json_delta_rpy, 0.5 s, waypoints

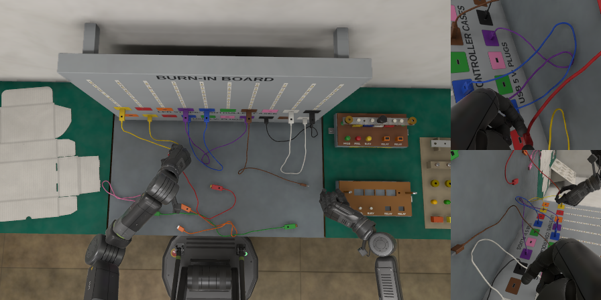R 409 -424 163, 81 0 -59, 0 100 0, 16, tips 15 25 124, 15 69 125, 6 43 74, -10 40 66, -21 39 59. L 526 116 154, 38 51 -77, -51 81 29, 5, tips 18 -33 107, 18 -59 108, 7 -46 62, -10 -43 56, -22 -42 51. Base. Camera 402 -62 1275, 13 -1 -99, 1 -100 1

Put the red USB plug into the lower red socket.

{"right": {"position": {"x": 0.0, "y": 0.2, "z": 0.1}, "thumb": {"thumb_x": 0.0, "thumb_y": -0.4, "thumb_z": 0.0}, "index": {"index_x": -0.5, "index_y": 0.3, "index_z": -0.2}, "middle": {"middle_x": -0.2, "middle_y": -0.1, "middle_z": -0.4}, "ring": {"ring_x": -0.1, "ring_y": 0.0, "ring_z": -0.1}, "little": {"little_x": -0.3, "little_y": 0.0, "little_z": -0.7}}, "left": {"position": {"x": 56.1, "y": 16.6, "z": -30.2}, "rotation": {"roll": -1.7, "pitch": -7.2, "yaw": -20.0}, "grip": 0.00, "thumb": {"thumb_x": 1.7, "thumb_y": -18.0, "thumb_z": -10.1}, "index": {"index_x": 3.9, "index_y": 17.9, "index_z": -12.0}, "middle": {"middle_x": 0.0, "middle_y": -0.1, "middle_z": 0.0}, "ring": {"ring_x": -0.3, "ring_y": 0.5, "ring_z": 0.1}, "little": {"little_x": 0.7, "little_y": 0.8, "little_z": 0.3}}, "base": {"forward": 0.1, "left": 0.0, "turn_left": 0.0}}
